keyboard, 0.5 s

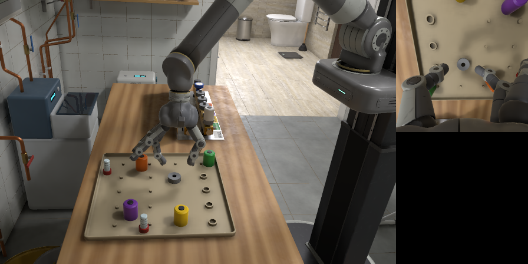R -28 591 932, 0 98 -21, -100 -1 -6, 61, tips 0 -43 176, 30 125 157, 0 41 178, -30 124 157. Base. Camera 677, 3 47 88, 100 -6 0

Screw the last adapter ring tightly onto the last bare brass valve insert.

> d1 f4 i4 e20 l1
